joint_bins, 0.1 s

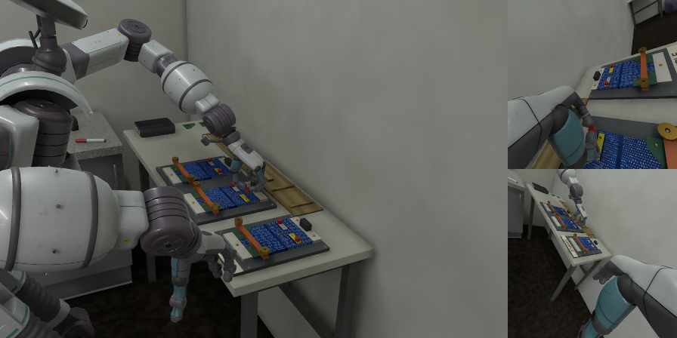R joints 97 132 -86 134 120 -46 -47, 296 -531 195, 0 0 -100, 83 56 1, 119, tips 21 -14 152, 30 130 154, 6 130 155. L joints 123 44 -122 112 62 -29 34, 678 75 46, 2 0 -100, -65 76 -1, 2, tips 24 -41 132, 27 -72 135, 9 -54 83. Torso joints 463. Base. Camera 41 -1286 824, 39 82 -42, 91 -42 2

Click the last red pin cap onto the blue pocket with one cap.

128 128 128 128 128 128 128 255 128 128 128 128 128 128 128 128 128 125 129 128 128 125 129 129 1 128 128 128 128 128 128 128 128 128 128 128 128 128
